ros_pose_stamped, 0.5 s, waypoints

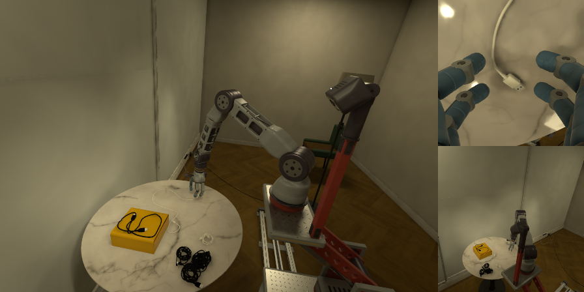R 708 -241 45, 8 4 -100, 57 -82 1, 50, tips 18 -32 146, 18 33 147, -18 33 146, -18 -33 146. Base. Camera 499 826 835, 8 -92 -39, -99 -13 9
pose: {position: {x: 0.7084, y: -0.2413, z: 0.0448}, orientation: {x: -0.954, y: -0.297, z: -0.043, w: 0.007}}
gripper: {position: 0.0496}
thumb: {thumb_x: 0.0182, thumb_y: -0.0325, thumb_z: 0.1462}
index: {index_x: 0.0184, index_y: 0.0331, index_z: 0.1468}
middle: {middle_x: -0.0184, middle_y: 0.0331, middle_z: 0.1464}
ring: {ring_x: -0.0184, ring_y: -0.0326, ring_z: 0.1464}
base: {forward: 0.0000, left: 0.0000, turn_left: 0.000}

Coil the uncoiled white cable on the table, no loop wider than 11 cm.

pose: {position: {x: 0.7018, y: -0.2479, z: 0.0140}, orientation: {x: -0.956, y: -0.292, z: -0.037, w: 0.008}}
gripper: {position: 0.0563}
thumb: {thumb_x: 0.0182, thumb_y: -0.0354, thumb_z: 0.1462}
index: {index_x: 0.0184, index_y: 0.0360, index_z: 0.1458}
middle: {middle_x: -0.0184, middle_y: 0.0361, middle_z: 0.1464}
ring: {ring_x: -0.0184, ring_y: -0.0355, ring_z: 0.1463}
base: {forward: 0.0000, left: 0.0002, turn_left: 0.000}
